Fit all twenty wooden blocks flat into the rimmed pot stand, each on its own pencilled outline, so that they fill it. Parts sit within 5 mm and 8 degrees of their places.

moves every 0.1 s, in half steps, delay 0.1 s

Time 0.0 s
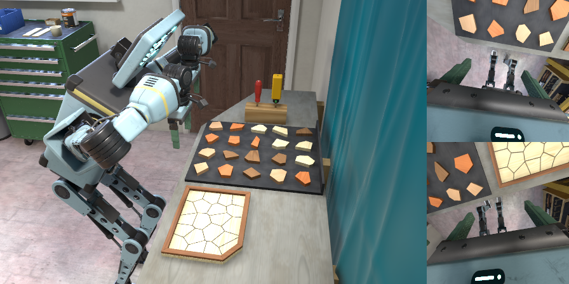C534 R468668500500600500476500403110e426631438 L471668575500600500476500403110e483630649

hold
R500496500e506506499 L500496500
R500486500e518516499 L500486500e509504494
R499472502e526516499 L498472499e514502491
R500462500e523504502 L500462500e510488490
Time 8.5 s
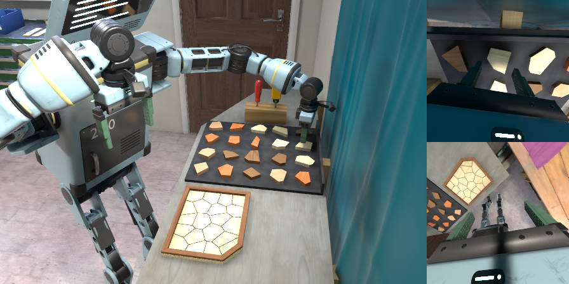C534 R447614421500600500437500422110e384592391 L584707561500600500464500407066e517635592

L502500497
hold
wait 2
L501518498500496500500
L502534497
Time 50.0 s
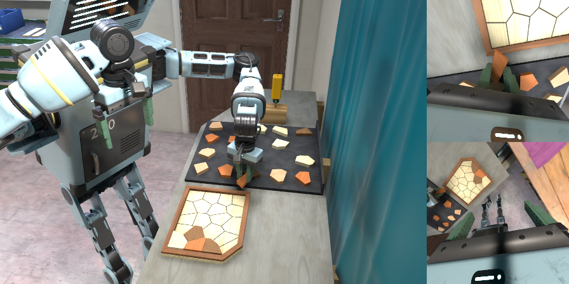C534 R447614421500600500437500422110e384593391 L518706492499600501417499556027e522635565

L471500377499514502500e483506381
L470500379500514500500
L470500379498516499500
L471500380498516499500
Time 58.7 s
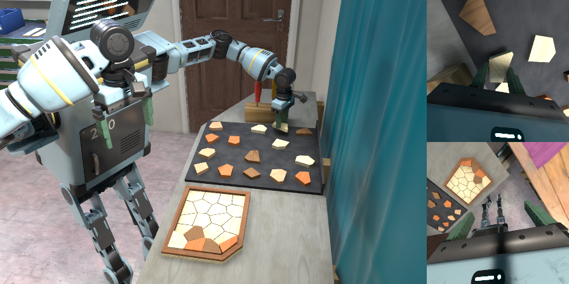C534 R447614421500600500437500422110e385593391 L564708588501600499437500423040e499630620

L464492414500478500500
L455498395500474500500
L451500387499472502500
L450500386499472502500
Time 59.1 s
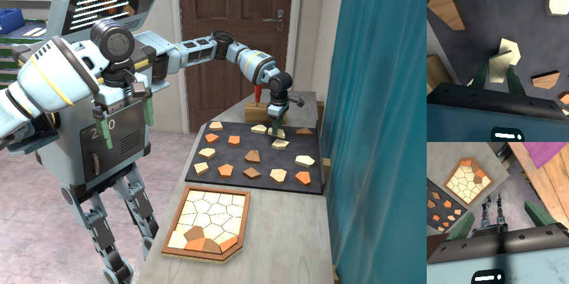C534 R447614421500600500437500422110e385593391 L556706569501600500451500413040e500630619

L451500387499472502500
L451500385499472502500e538510448
L451500385500472500500e540508442
L451498385500472500500e540512432
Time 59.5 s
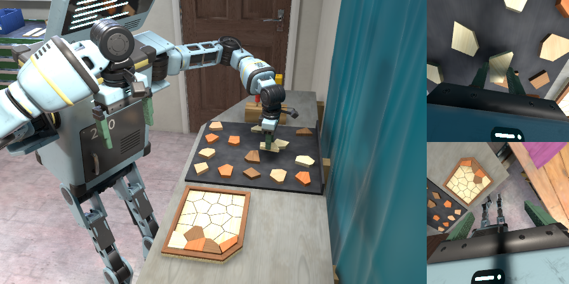C534 R447614421500600500437500422110e385593391 L545706543500600499471500404040e508633610

L450500389499472502500e537516426
L450498386499472502500e536518417
L448502385499472502500e533518410
L451500385500472500500e530516405
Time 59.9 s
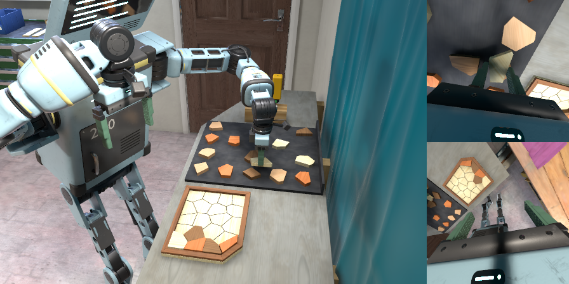C534 R447615421500600500437500422110e384592391 L534706518499600500492500400040e516636593

L451498385500472500500e522514399
L448500388499472502500e514516396
L451498385497472500500e508512394
L450502386500472500500
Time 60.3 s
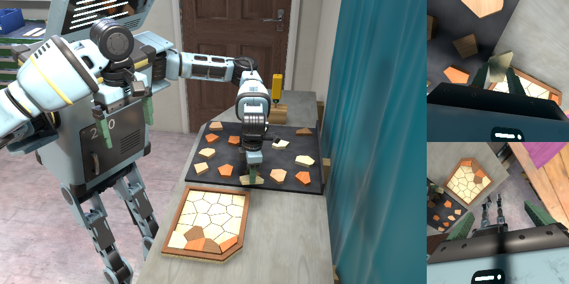C534 R447614421500600500437500422110e384592391 L523706492499600500513500401040e521639571

L451498385500472500500
L450498386498472499500
L448502388498472499500e474508389
L450500386500472500500e466502388
